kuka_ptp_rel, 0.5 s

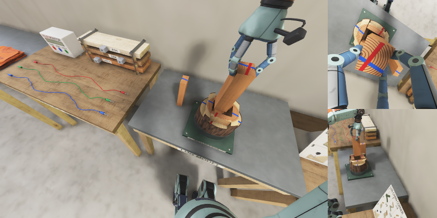R joints -8 6 70 2 103 -71, 402 67 1183, -17 4 -98, 18 98 0, 50, tips 0 -50 149, 22 11 148, -20 14 149. Torso joints 180. Base. Camera 48 226 1417, 54 12 -83, 22 -97 0

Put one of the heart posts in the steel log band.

PTP_REL {A1 1.46, A2 1.03, A3 -0.64, A4 1.26, A5 0.60, A6 1.63}
GRIP(34.2)
